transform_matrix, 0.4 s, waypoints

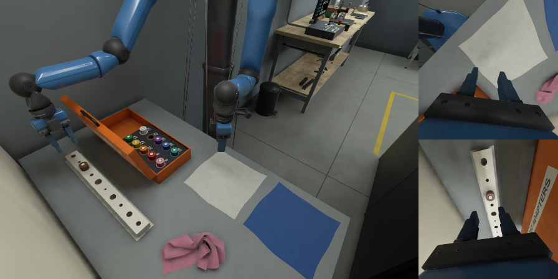R 649 -296 164, 6 22 -97, -96 29 0, 45. L 396 210 152, 0 0 -100, 90 43 0, 45. Base. Camera 937 364 701, -68 -25 -69, -38 92 4
right matrix: -0.287 -0.956 0.063 0.649 -0.931 0.294 0.218 -0.296 -0.227 0.004 -0.974 0.164; gripper: 0.045
left matrix: -0.426 0.905 -0.001 0.396 0.905 0.426 0.000 0.210 0.000 -0.001 -1.000 0.152; gripper: 0.045
base: 0.000 0.000 0.000

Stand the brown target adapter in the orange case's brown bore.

right matrix: -0.287 -0.955 0.069 0.644 -0.931 0.295 0.216 -0.280 -0.226 -0.002 -0.974 0.066
base: 0.000 0.000 0.001
